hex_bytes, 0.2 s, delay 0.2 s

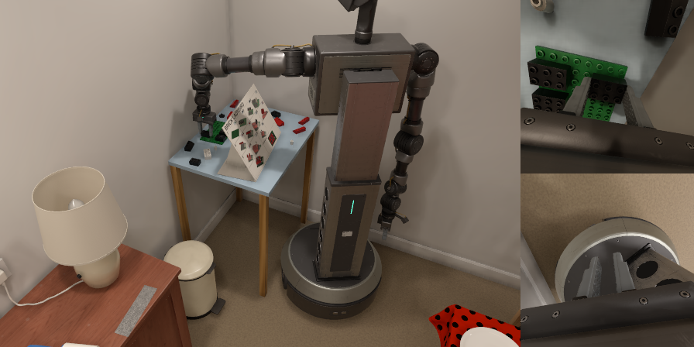R 629 1591 1443, 1 99 -16, -38 -14 -91, 20. L -281 1209 1808, 0 100 1, -94 -1 35, 46. Base. Camera 2042, 0 63 77, 100 0 0

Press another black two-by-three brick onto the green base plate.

800800800800800800D278037F682881B80A7FFAB6800800800
